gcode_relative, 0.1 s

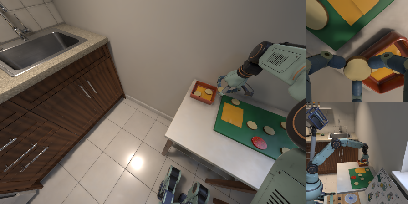R 611 98 60, 12 12 -99, -30 95 8, 40, tips 0 -29 133, 24 14 133, -24 14 133. Base. Camera 66 246 514, 49 29 -82, 50 -86 0

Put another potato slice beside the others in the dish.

G91 G1 X1.2 Y23.3 Z0.2 A0.9 B-0.9 C-0.3 S36.5
